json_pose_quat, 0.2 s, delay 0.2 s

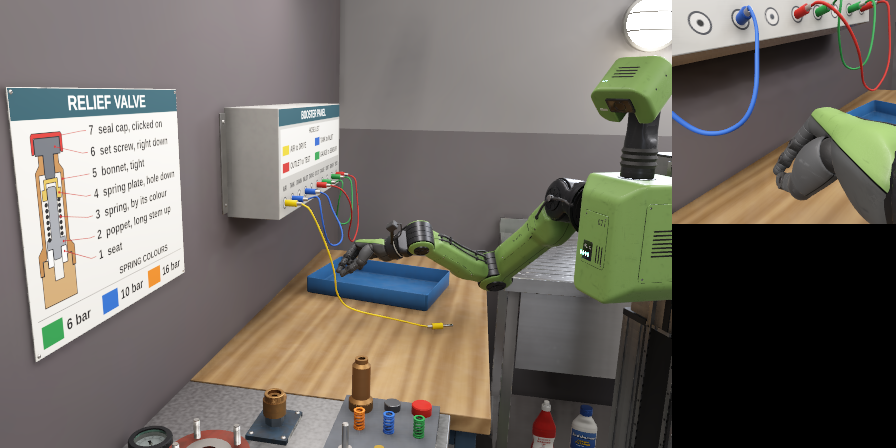R 558 -409 149, 76 7 -65, 21 -97 14, 0, tips 11 40 122, 19 49 125, 6 44 69, -10 41 61. Base. Camera 856 1025 599, -19 -96 -22, -98 19 1
{"arm": {"position": [0.558, -0.409, 0.149], "rotation": [0.021, 0.900, 0.124, 0.418], "gripper": 0.000, "thumb": [0.011, 0.040, 0.122], "index": [0.019, 0.049, 0.125], "middle": [0.006, 0.044, 0.069], "ring": [-0.010, 0.041, 0.061]}, "base": [0.000, 0.000, 0.000]}

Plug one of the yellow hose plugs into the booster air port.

{"arm": {"position": [0.565, -0.423, 0.173], "rotation": [-0.014, 0.923, -0.018, 0.383], "thumb": [0.014, 0.042, 0.122], "index": [0.018, 0.049, 0.125], "ring": [-0.010, 0.041, 0.062]}}
